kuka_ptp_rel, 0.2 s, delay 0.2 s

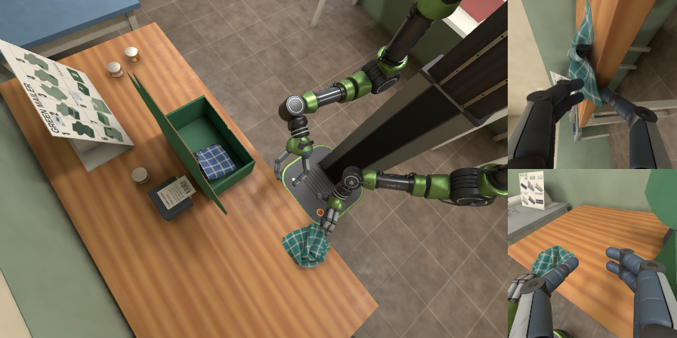R joints 13 -19 108 73 -89 15, 466 -108 187, 77 51 -38, 55 -84 0, 39, tips 0 -29 146, 12 28 146, -12 28 147. L joints -52 -13 77 -43 -64 100, 407 126 0, 86 46 -21, -19 -10 -98, 23, tips 0 20 146, 12 -20 147, -12 -19 147. Torso joints 715. Base. Camera 765 -51 934, -28 -19 -94, -79 60 12

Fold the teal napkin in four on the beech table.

R: GRIP(39.5)
L: PTP_REL {A1 -0.07, A2 -0.19, A3 0.44, A4 0.09, A5 -0.23, A6 -0.14}
L: GRIP(10.1)
L: SET_thumb({thumb_x 0.0, thumb_y -4.1, thumb_z -0.4})
L: SET_index({index_x 0.0, index_y 3.6, index_z -0.4})
L: SET_middle({middle_x 0.0, middle_y 3.5, middle_z -0.4})
